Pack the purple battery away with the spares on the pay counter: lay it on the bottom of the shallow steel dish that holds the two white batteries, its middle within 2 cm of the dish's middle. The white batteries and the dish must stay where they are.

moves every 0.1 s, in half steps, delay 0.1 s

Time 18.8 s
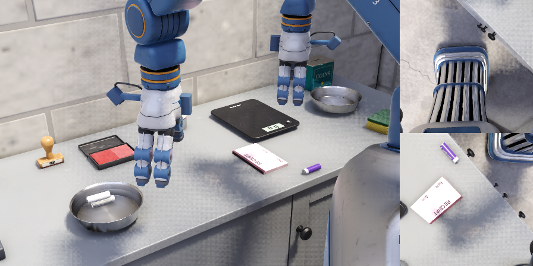C527 R548594499500600500478500402115t500428616i515570617m485570617e589480472 L485595428500600500522500598114t500572616i515429617m485429617e525494381

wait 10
R504506502t500505500i500494500m500494500
R506512503500498500500t500511500i500488500m500488500
R511522507500492500500t500511500i500489500m500489500
R515532508500486500500t500510499i500490499m500490499
R517538508500482500500t500510499i500490499m500490499
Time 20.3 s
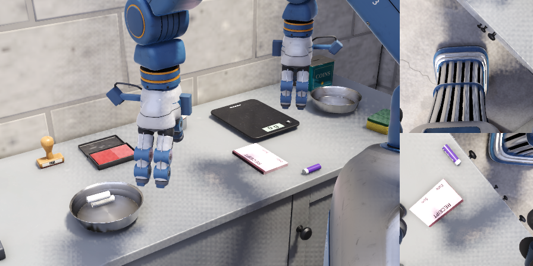C527 R550598500500600500482500402099t500438617i515559618m485559618e588481474 L485595428500600500522500598114t500572616i515429617m485429617e525494381

R519538508500476500500t500511500i500489500m500489500
R519536510500474500500t500511499i500488498m500488498
R517536510502474502500t500512497i500488496m500488496
R517536510502476502500t500512495i500488494m500488494
R517538508500476500500t500513492i500487493m500487493
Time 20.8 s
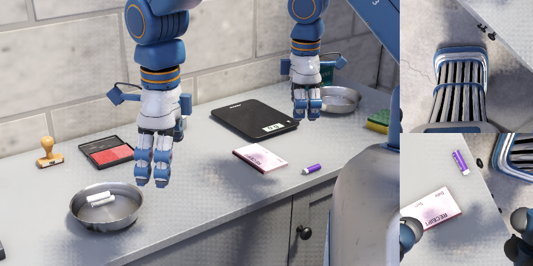C527 R554609503499600500505501400068t500454615i515544615m485544615e585486481 L485595428500600500522500598114t500572616i515429617m485429617e525494381

R517538508500474500500t500512494i500488495m500488495
R517536510502474500500t500511496i500488497m500488497
R517536510502476500500t500511498i500489499m500489499
R515538508500474500500t500506499i500494499m500494499
R515538508500474500500t500505500i500495500m500495500
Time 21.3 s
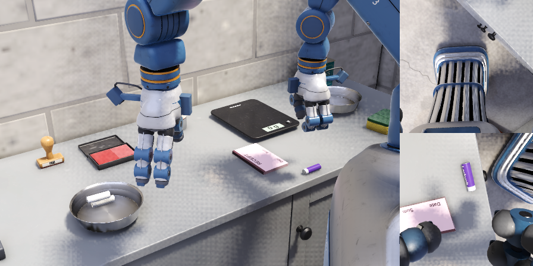C527 R559619506499600501529501404035t500470608i515528610m485528610e582492488 L485595428500600500522500598114t500572616i515429617m485429617e525494381

R515538508502476500500t500501500i500499500m500499500
R517538508502476500500t500504498i500496499m500496499
R517538508500476500500t500502500i500498500m500498500
R515540508500482500500t500504499i500497499m500497499
R513538509502490500500t500508496i500493497m500493497
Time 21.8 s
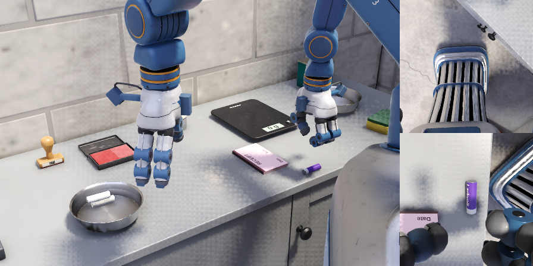C527 R563630508499600501550501413027t500474607i515524609m485524609e578500495 L485595428500600500522500598114t500572616i515429617m485429617e525494381

R509528507t500501500i500499500m500499500
R504516504500498500500t500499501i500501501m500501501
R502506500
R504502500
hold
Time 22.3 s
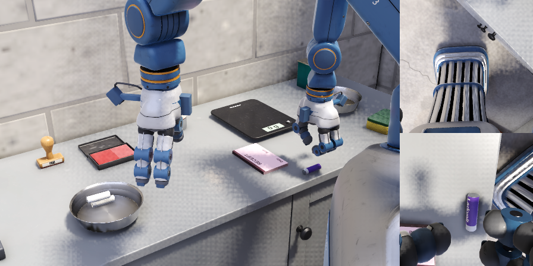C527 R565636509499600501553501415024t500476607i515522609m485522609e573505498 L485595428500600500522500598114t500572616i515429617m485429617e525494381

hold
R497510494
R495524489
R492544485
R493556487
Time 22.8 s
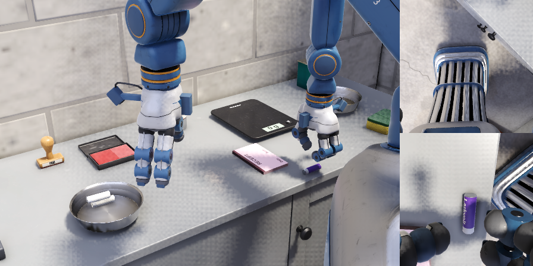C527 R564640507499600501553501415025t500476607i515523609m485523609e567508498 L485595428500600500522500598114t500572616i515429617m485429617e525494381

R497548492
R500534498 L502498500
R502524500
R502516500
R500508500
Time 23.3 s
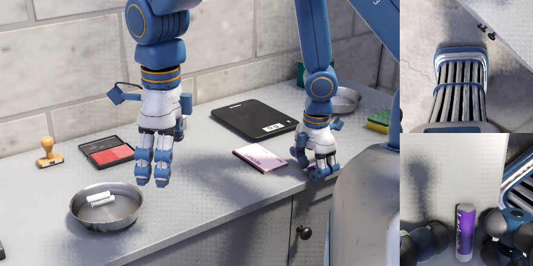C527 R564651506499600501553502415025t500476607i515523609m485523609e552520498 L485595428500600500522500598114t500572616i515429617m485429617e525494381

R500506498500500500500t500499501
hold
Rt500499502
Rt500501501i500497500m500497500
Rt500503501i500495500m500495500
Rt500504501
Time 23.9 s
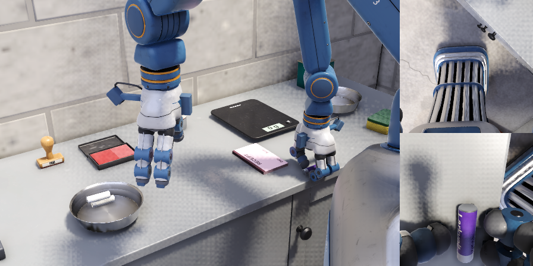C527 R564651506499600502553502415023t500477607i515522609m485522609e551520498 L485595428500600500522500598114t500572616i515429617m485429617e525494381

Ri500495500m500495500
Rt500504501i500495500m500495500
Rt500504501i500495500m500495500
Rt500504501i500495500m500495500
Rt500504501i500494502m500494502
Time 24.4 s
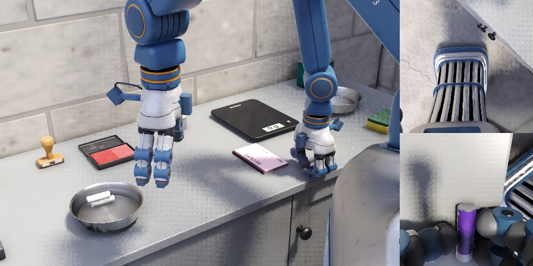C527 R563651506499600502553503415011t500482607i515516609m485516609e551520498 L485595428500600500522500598114t500572616i515429617m485429617e525494381

Rt500500499i500499499m500499499
Rt500503497i500497497m500497497
Rt500506495i500496495m500496495
hold
Rt500507496i500495497m500495497
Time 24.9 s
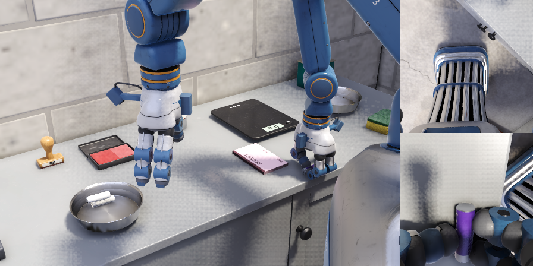C527 R563651506499600502553502415008t500483606i515513609m485513608e551521498 L485595428500600500522500598114t500572616i515429617m485429617e525494381

R504498498
R502488498
R498472498
R493456495
R481436492500504500500
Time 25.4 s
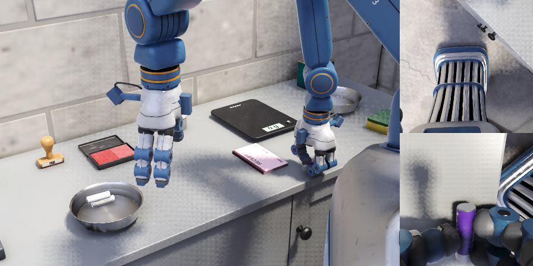C527 R563647506499600502553502415007t500484606i515514609m485514609e553517497 L485595428500600500522500598114t500572616i515429617m485429617e525494381

R464424486500510500500
R443430478500516500500
R424446470500522500500
R410468466498528500500
R404486464498530500500
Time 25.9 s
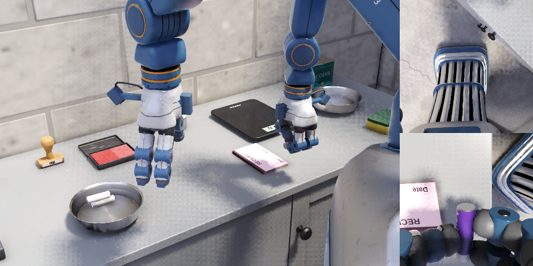C527 R548630500499600502540502408007t500484606i515514609m485514609e563500490 L485595428500600500522500598114t500572616i515429617m485429617e525494381

R401496462500530500500
R401498462500528500500
R401498462500528500500
R403500462500530500500e444516466
R404500464500530500500e444518464
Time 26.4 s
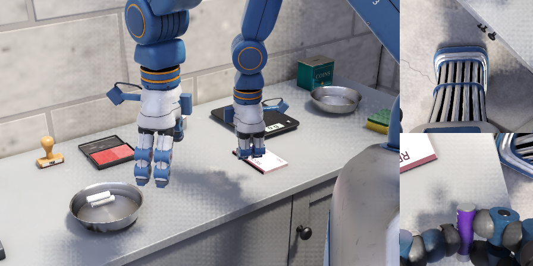C527 R521629490500600502513502401007t500484606i515514609m485514609e550502482 L485595428500600500522500598114t500572616i515429617m485429617e525494381

R402500464500528502500
R401500462500528502500
R403500462500530500500
R403498462500530500500
R401500462500528502500
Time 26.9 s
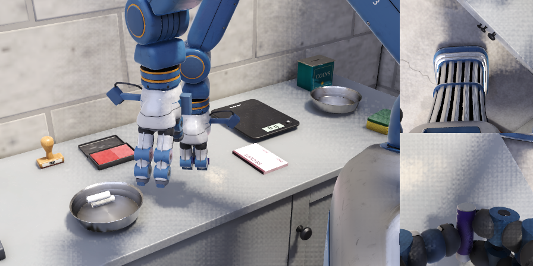C527 R494629480501600502484502401007t500484606i515514609m485514609e535508473 L485595428500600500522500598114t500572616i515429617m485429617e525494381

R401500462500528502500
R404500464500528500500
R404502464500526500500
R406506464500524502500
R416512469500516502500
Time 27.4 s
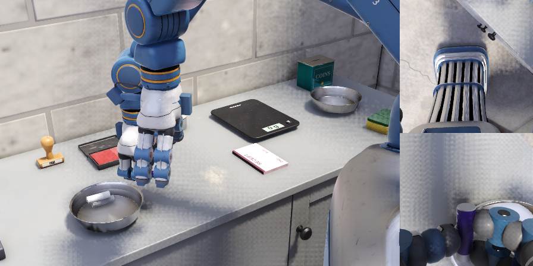C527 R467629469501600501459502409007t500484606i515514609m485514609e522519463 L485595428500600500522500598114t500572616i515429617m485429617e525494381

R433516475500508500500
R454514483
R473510489500502502500
R489506495
hold
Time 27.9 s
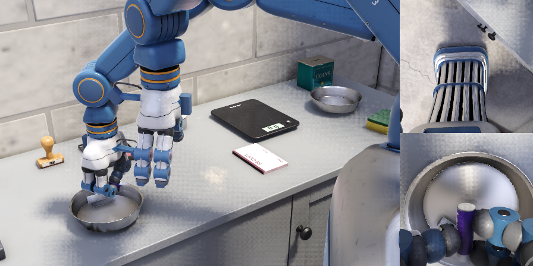C527 R453633464501600501453502412007t500484606i515514609m485514609e515533457 L485595428500600500522500598114t500572616i515429617m485429617e525494381

hold
hold
Rt500505497i500494496m500494496
R500504500
R498514498
R496532498
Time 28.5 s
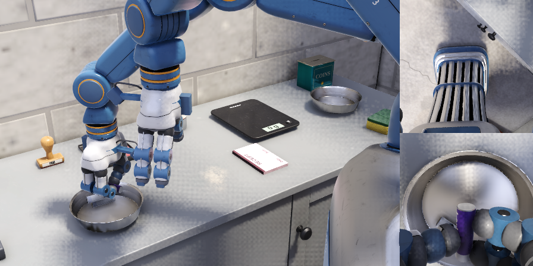C527 R453634464501600501453501412007t500484606i515513609m485514609e515534457 L485595428500600500522500598114t500572616i515429617m485429617e525494381

R496548498
R498548498
R500536498
R500524500
R502518500
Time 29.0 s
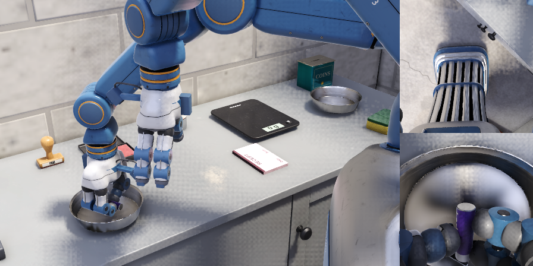C527 R452644464501600501453501412007t500484607i515513609m485513609e513543456 L485595428500600500522500598114t500572616i515429617m485429617e525494381

R502512500
hold
hold
Rt500505497i500496497m500496497
R500500500t500502499i500498499m500498499
Rt500499500i500501500m500501500
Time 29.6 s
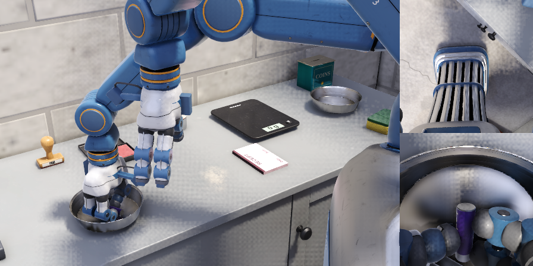C527 R452647464501600501453501412007t500484607i515513609m485514609e512545456 L485595428500600500522500598114t500572616i515429617m485429617e525494381

Rt500498500i500501500m500501500
Rt500498500i500502500m500502500
Rt500498500i500502500m500502500
Rt500498500i500502500m500502500
hold
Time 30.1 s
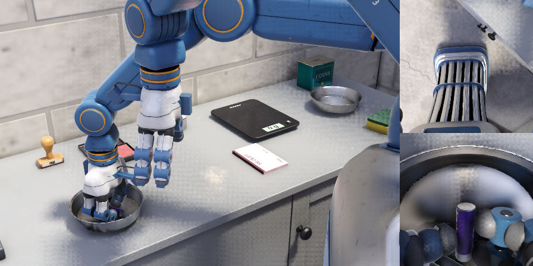C527 R452647464501600501453501412012t500481607i515516609m485516609e512545456 L485595428500600500522500598114t500572616i515429617m485429617e525494381

R500498500
R500492500
R500482500i500501500m500501500
R502472500i500502500m500502500
R502460500t500500501
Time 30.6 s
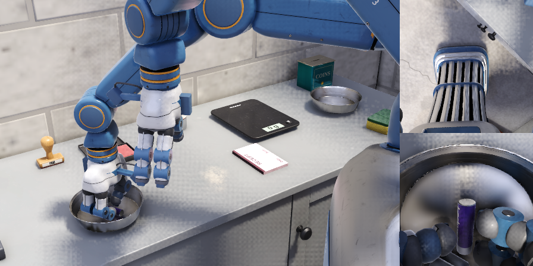C527 R452645464501600501453501412014t500480607i515517609m485517609e512544456 L485595428500600500522500598114t500572616i515429617m485429617e525494381

R500440500
R500424500
R500420500
R502428498
R502448500
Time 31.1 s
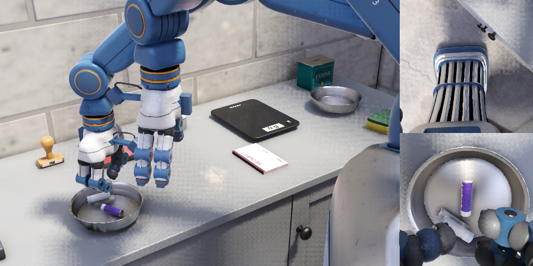C527 R452627464500600501453501412016t500480608i515518609m485518609e515531457 L485595428500600500522500598114t500572616i515429617m485429617e525494381

R500468500
R500486500
hold
hold
hold
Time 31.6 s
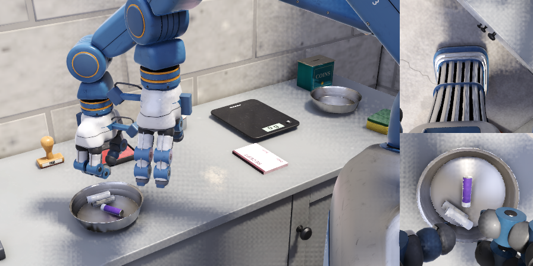C527 R452621464501600501453501412016t500480608i515518609m485518609e517526457 L485595428500600500522500598114t500572616i515429617m485429617e525494381

hold
hold
hold
hold
hold
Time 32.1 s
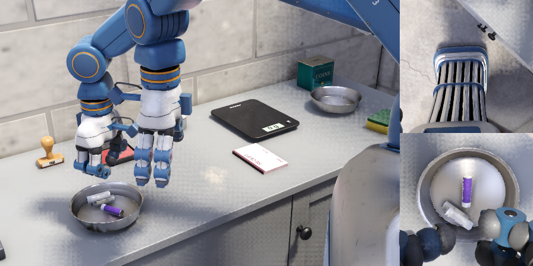C527 R452621464501600501453501412016t500480608i515518609m485518609e517526457 L485595428500600500522500598114t500572616i515429617m485429617e525494381

done
